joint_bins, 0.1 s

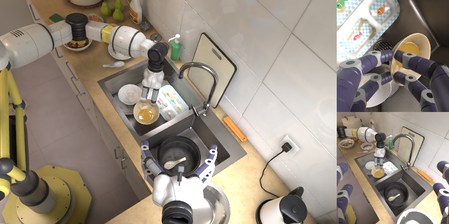R joints 70 45 -16 97 106 -91 69, 711 -316 685, 31 83 -45, 95 -32 6, 202, tips 29 -117 235, 29 116 235, -29 116 235, -29 -116 235. L joints 75 35 -74 79 -88 93 -73, 767 257 133, -16 -23 -96, -42 -87 27, 0, tips 29 13 234, 29 -10 233, -29 -11 234, -29 14 234. Torso joints 537. Camera 489 -672 1648, 21 47 -86, 96 -27 9

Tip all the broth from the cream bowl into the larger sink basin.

128 128 128 128 128 128 128 255 128 128 128 128 128 128 128 128 128 128 128 128 135 123 122 129 119 135 127 0 128 128 128 128 128 128 128 128 128 128 128 128 128
